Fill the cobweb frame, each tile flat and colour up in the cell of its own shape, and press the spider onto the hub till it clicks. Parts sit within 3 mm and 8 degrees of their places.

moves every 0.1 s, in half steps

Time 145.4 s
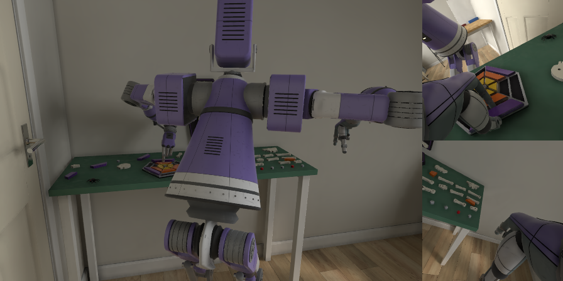C514 R633574535500600500512500599072t515488623i515606624m506544574r490540566e626521436 L440607592482598497482499598009t515471624i515437625m506456563r490457556e415524565

Lt500502500i500499500
Li500499500
L500500500497500501500
L499494502489500500500
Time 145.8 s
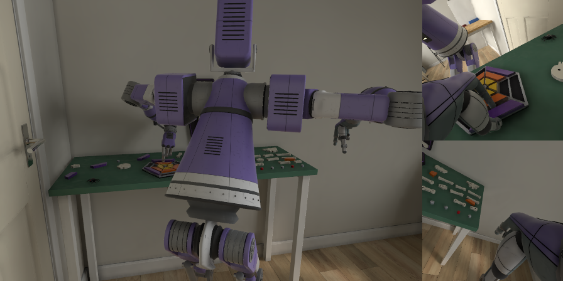C514 R633574535500600500512500599072t515488623i515606624m506544574r490540566e626521436 L440607592481598496482501598011t515472624i515436625m506456564r490458556e415525566

L499490502479500497500
L502492495484500497500i500499500m500500502r500501502
L505496485m500502504r500501505
L502498481m500501507r500501505
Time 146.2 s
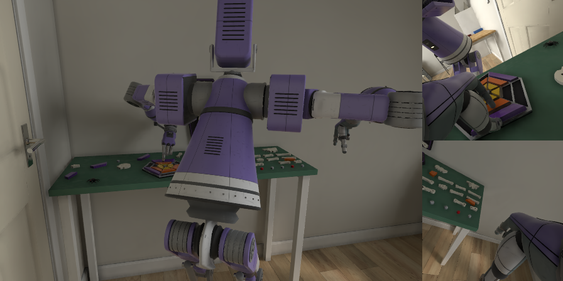C514 R633574535500600500512500599072t515488623i515606624m506544574r490540566e626521436 L440606590483598487482510598011t515472624i515435625m506457567r490459560e417525567

L502498486r500501506
L503494493m500499504
L506486501i499500500m500500502r500500503
L516478503m500500502r500500502
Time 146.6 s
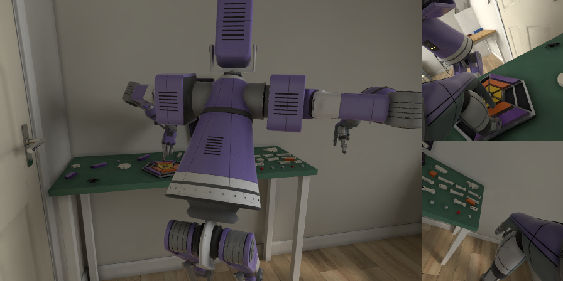C514 R633574535500600500512500599072t515488623i515606624m506544574r490540566e626521436 L441604588483598487482509598012t515472624i515434625m506457572r490460565e416525566

L524476504m500500502e509486509
L518484504
L506494501m500499502
hold
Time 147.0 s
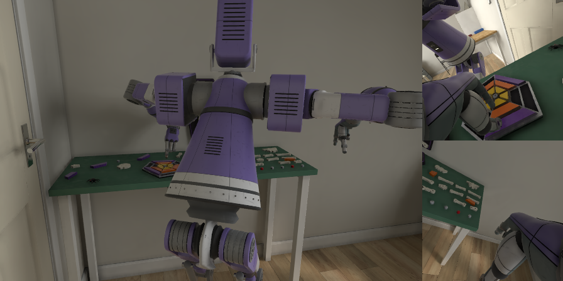C514 R633574535500600500512500599072t515488623i515606624m506544574r490540566e626521436 L444601589483598487482510598012t515472624i515434625m506457574r490460566e417523567

hold
Li500499500
Lt500505501i500494501
Lt500516502i500481502
Lt500529501i500469500
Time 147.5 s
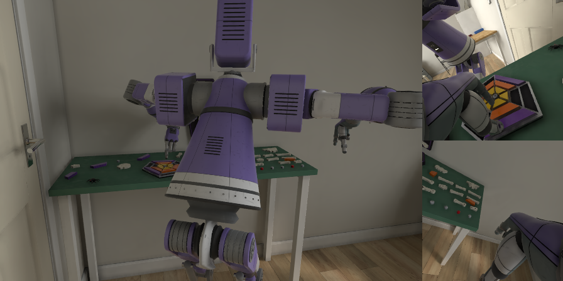C514 R633574535500600500512500599072t515488623i515606624m506544574r490540566e626521436 L444601589483598487482510598030t515483626i515420627m506456575r490460566e417523567

Lt500533498i500469497
Lt500524497
hold
hold
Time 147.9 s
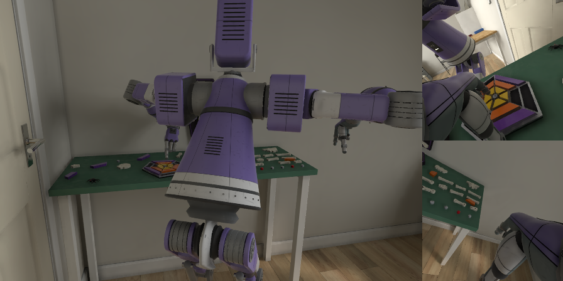C514 R633574535500600500512500599072t515488623i515606624m506544574r490540566e626521436 L444601589483598487482510598071t515512623i515395624m506456575r490460566e417523567

hold
L515478491500494500500t500498501i500503501
L534458478501486498500t500492501i500508501
L572458467503470497500t500489501i500512501
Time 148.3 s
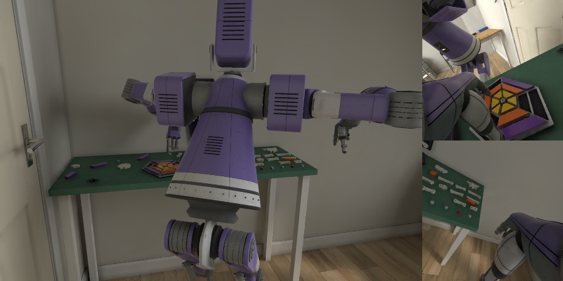C514 R633574535500600500512500599072t515488623i515606624m506544574r490540566e626521436 L450595586484598487475509596064t515508624i515402625m506456575r490460566e415522566

L609472459504454495500t500487501i500512498e491490491
L633488463505442494500i500512490e500494500
L644496473507434494500i501513483e509498509
L645500491507432494500t500499497i501511486e519498517
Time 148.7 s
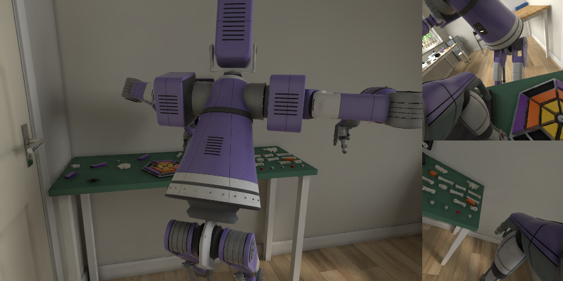C514 R633574535500600500512500599072t515488623i515606624m506544574r490540566e626521436 L478593579493599487437506578043t515496625i516421611m506456575r490460566e415520566

L644500508507432494500t501495493i502510493e527498523
L636500529509432495500t501490485i501503498e539496531
L633500547511432496500t501489484i501504499e546490534
L632502568510432498500t500490489i500502500e562486541
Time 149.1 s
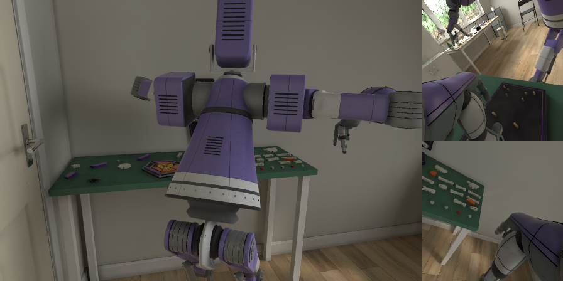C514 R633574535500600500512500599072t515488623i515606624m506544574r490540566e626521436 L507593587499600491408503539028t516484609i517427607m506456575r490460566e423519572

L628502586510432498500t500496499i500501500e580482547
Re499502497 L621512605511432500500t499499500i500504499m500500499r500500499e601476548
L617520621510434502500t500499499i500501500m500501500r500500501e620478545
L602536625511442500500t500500497r500500501e626492537
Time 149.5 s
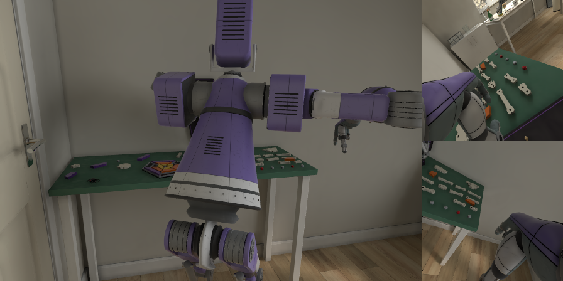C514 R633574535500600500512500599072t515488623i515606624m506544574r490540566e626521436 L532595609501600496400500493023t516481607i517430607m506457574r490460566e444514582

L581562613508452501500t501497499
L549558581508468501500t500498499i500502499m500500499
L522544543506484501500t501495499i501505499m500500497r500500497
L504526520t501498500i500499501m500499500r500500499
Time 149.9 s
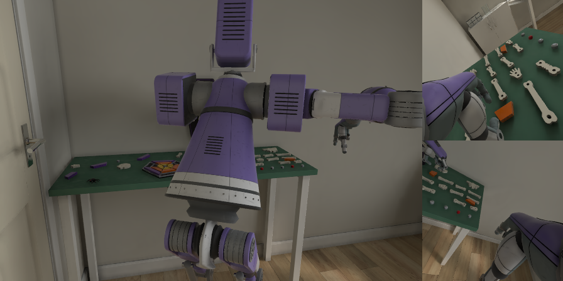C514 R633574535500600500512500599072t515488623i515606624m506544574r490540566e626521436 L541606624500600499404500473018t517477606i517433607m506457573r490460565e462520586

Lt500499500r500500501
L501502503
Li500499500r500500501
hold
hold
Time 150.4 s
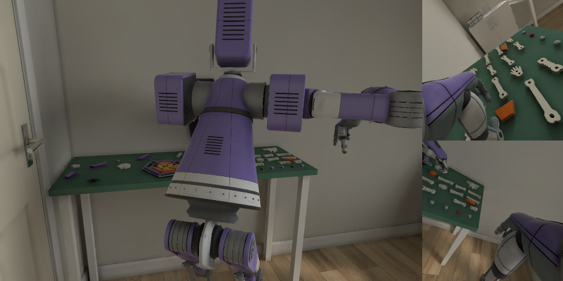C514 R633574535500600500512500599072t515488623i515606624m506544574r490540566e626521436 L541607624500600500404500473020t517477606i517429608m506456574r490460566e463521586

L500506489
L502512481
L502518481
L502522486
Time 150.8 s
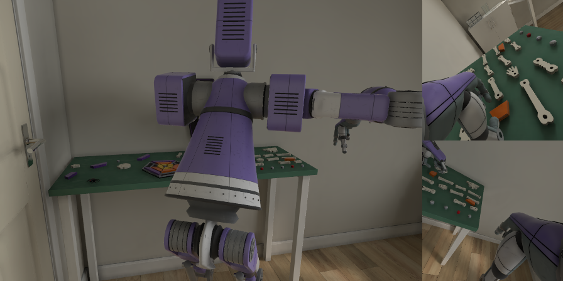C514 R633574535500600500512500599072t515488623i515606624m506544574r490540566e626521436 L541609621500600501404500473020t516477606i517429608m506456574r490460566e463521587

L501520492
L501516498t500498500i500503499
L500510500t501495500i501505500
L500506500i501505500
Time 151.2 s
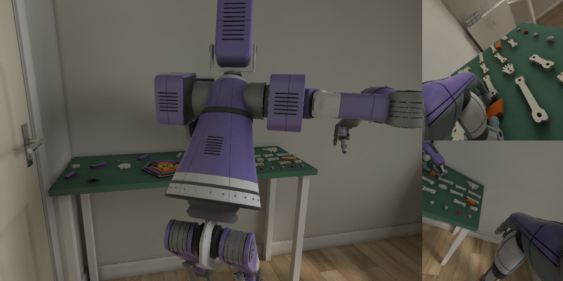C514 R633574535500600500512500599072t515488623i515606624m506544574r490540566e626521436 L541613620500600500404500473016t517475606i517432608m506456574r490460566e464523587

Li500505500
Li500505500
Lt500498500i500505500
Lt500500501i500501500
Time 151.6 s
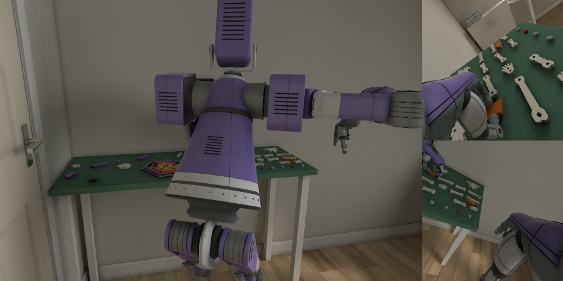C514 R633574535500600500512500599072t515488623i515606624m506544574r490540566e626521436 L541613620500600501404500473011t517472606i518437608m506456574r490460566e464523587

Lt500499499i501502498m500500499r500500499
L500498500t500495498i501505497m500500497r500500497
L500492500t500493497i501507497
L500482500m500500497r500500497
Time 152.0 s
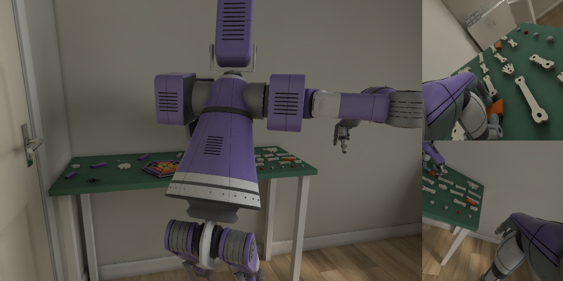C514 R633574535500600500512500599072t515488623i515606624m506544574r490540566e626521436 L541612620500600500404500473010t517472607i518437608m506456572r490460564e464522587

L500470500t501492496i502509496m500500497r500500497
L500464500m500500497r500500497
L500474500m500500497r500500497
L500492500497500501500
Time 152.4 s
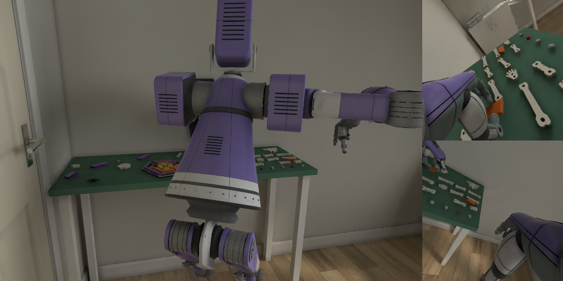C514 R633574535500600500512500599072t515488623i515606624m506544574r490540566e626521436 L541606620500600501404500473010t518471607i519437608m507456568r490460560e462518586

L500500500m500500497r500499497
hold
L500496500m500500497r500499498
L500482500
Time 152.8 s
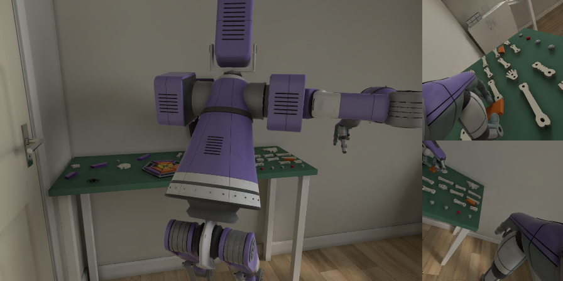C514 R633574535500600500512500599072t515488623i515606624m506544574r490540566e626521436 L541606620500600500404500473010t518471607i519437608m507456565r490458557e462518586

L500468500m500499498r500499499
L500458500
L496454498
L484460493500498500500
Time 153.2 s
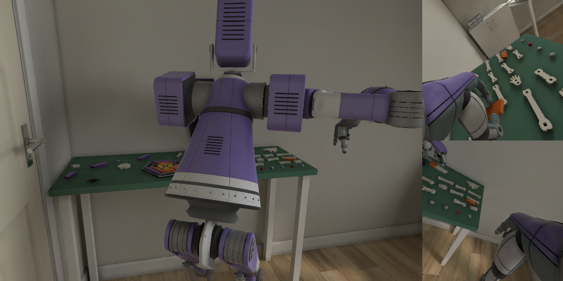C514 R633574535500600500512500599072t515488623i515606624m506544574r490540566e626521436 L541599620500600500404500473010t518471607i519437608m507455563r490458556e460513586

L463468485500492500500e458466490
L427480472500484500500e425470481
L394490457500478500500e391476468
L375496446499474497500e355514452
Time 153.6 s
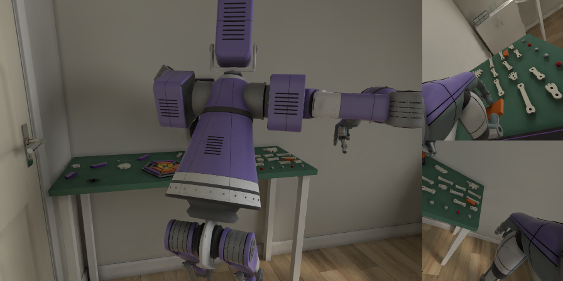C514 R633574535500600500512500599072t515488623i515606624m506544574r490540566e626521436 L526593615500600500407500463010t518471607i519437608m507455563r490458556e445507581

Re500500500 L371500441499472497500e336556430
L363500444500470500500e340566408
L363502444500472500500e361560389
L364500445500472500500
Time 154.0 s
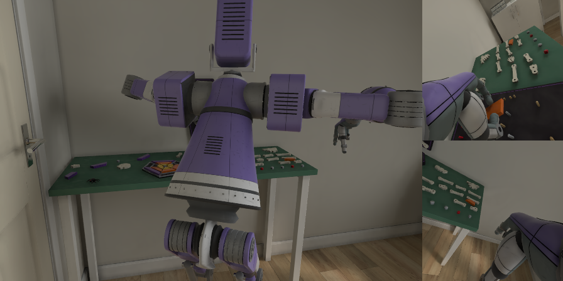C514 R633574535500600500512500599072t515488623i515606624m506544574r490540566e626520436 L502593604501600501415502447010t518471607i519437608m507455563r490458556e412519562

L364504445499472502500
L364510445499472502500
L363520443500472500500e433538333
L378538449498474499500e457534351
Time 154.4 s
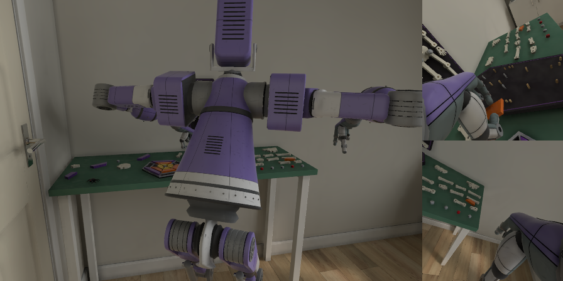C514 R633574535500600500512500599072t515488623i515606624m506544574r490540566e626521436 L469595590502600502430503429010t518471607i519437608m507455563r490458556e393526530

L404554459498478499500e479514396
L440552477499486502500e492496450
L472542489e498494490
L490522498e498494504
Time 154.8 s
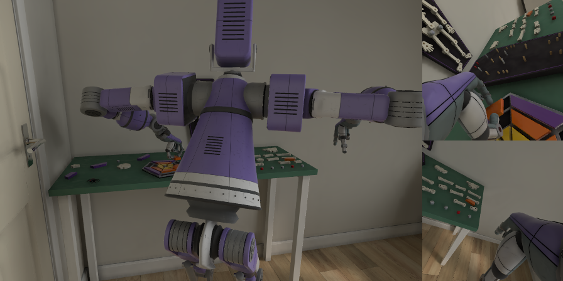C514 R633574535500600500512500599072t515488623i515606624m506544574r490540566e626521436 L455605584501600502438502422010t518471607i519437608m507455563r490458556e391527516

hold
hold
hold
hold
hold
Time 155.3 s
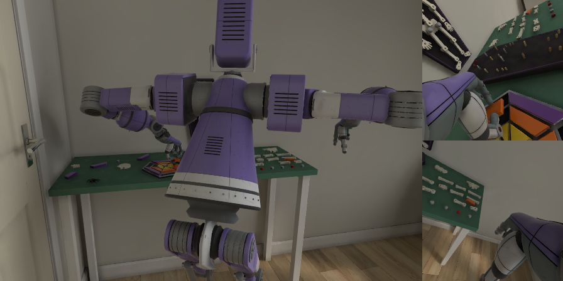C514 R633574535500600500512500599072t515488623i515606624m506544574r490540566e626521436 L455606584501600501438502422010t518471607i519437608m507455563r490458556e391527516

L500510500500498500500
L499520502499498502500
L499522502e502494521
L500520500t500494497i500507497e502490521
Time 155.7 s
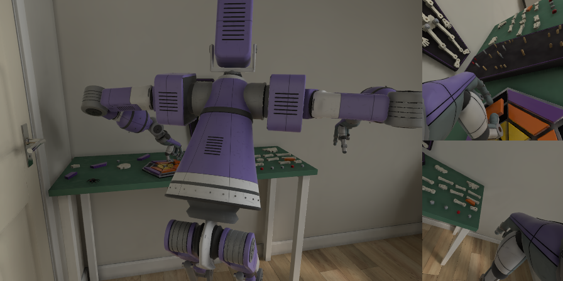C514 R633574535500600500512500599072t515488623i515606624m506544574r490540566e626521436 L455609584500600501439501421010t518471607i519437608m507455563r490458556e391527519

Lt500498499i500502499e502496510
Lt500501500i500499500
L500500500t500502500
Lt500503500i500498500
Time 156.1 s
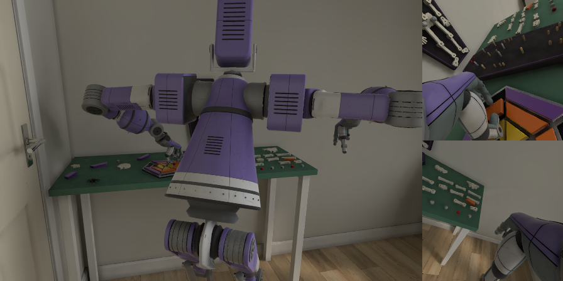C514 R633574535500600500512500599072t515488623i515606624m506544574r490540566e626521436 L455610584500600501439501421012t518472607i518436608m507455563r490458556e391526520

Li500497500m500501502r500501502
Lt499500500m500501506r500501505
Li499499500r500502506
Lm500500506r500501506
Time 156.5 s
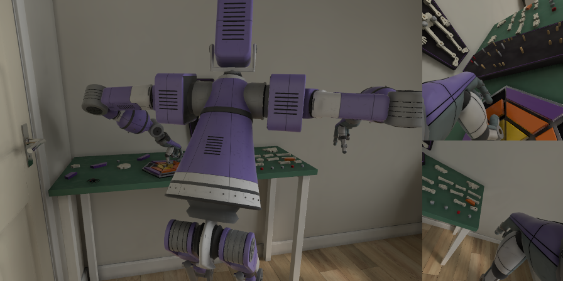C514 R633574535500600500512500599072t515488623i515606624m506544574r490540566e626521436 L455610584500600501439501421014t518473607i518433608m507456568r490459561e391526520

Lm500500505r500501505
L501502498497500501500m500500505
L497502492
L494500489
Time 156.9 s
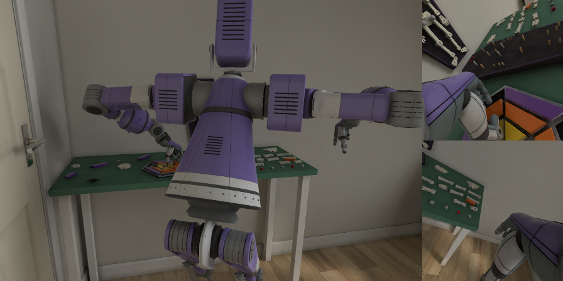C514 R633574535500600500512500599072t515488623i515606624m506544574r490540566e626521436 L455611583500600500439500421014t517473607i517433608m507456574r490460566e391526520

L492500488
L493498490
L493492497
L492482503
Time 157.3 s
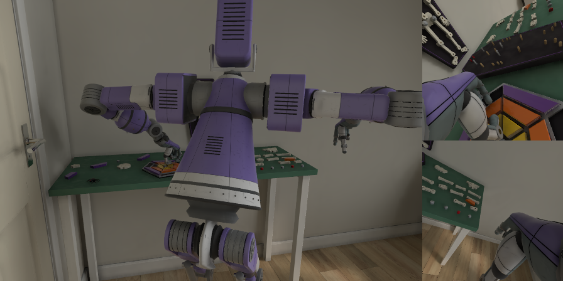C514 R633574535500600500512500599072t515488623i515606624m506544574r490540566e626521436 L453610581500600500439500421014t517473607i517433608m507456574r490460566e391525517

L487466509
L483452514
L486466511
L496488505
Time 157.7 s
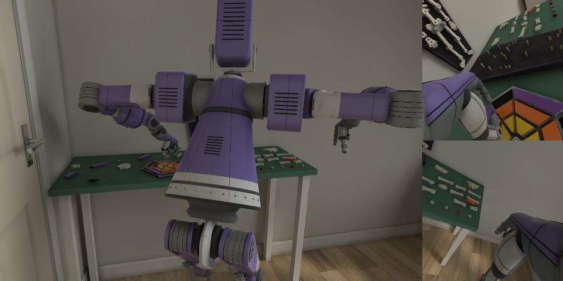C514 R633574535500600500512500599072t515488623i515606624m506544574r490540566e626521436 L450602583500600500439500421014t517473607i517433608m507456574r490460566e391523514

L499498502
L500500500
hold
Lt500502504i499496506
Lt501512513i498484514
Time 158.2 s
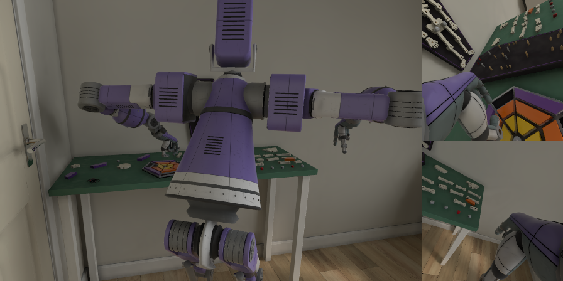C514 R633574535500600500512500599072t515488623i515606624m506544574r490540566e626521436 L450602584500600500439500421017t517475610i516430613m507456574r490460566e391523514

Lt501526516i498471515
Lt499533511i499469508
Lt499526503
Lt497513499i500492499
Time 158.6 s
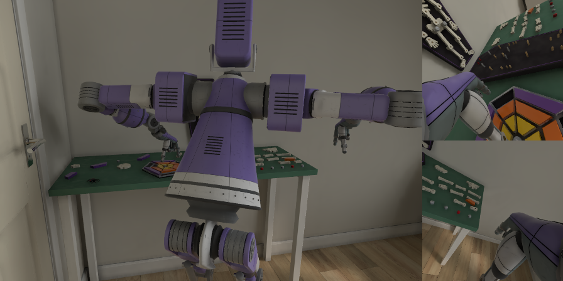C514 R633574535500600500512500599072t515488623i515606624m506544574r490540566e626521436 L450602584500600500439500421071t516511623i515395624m507456574r490460566e391523514

Lt498504499
hold
L498498499t499497501i500502501
L488492497502494501500t500491501i500507501
L474488490502484501500t500489501i500512501e499502462
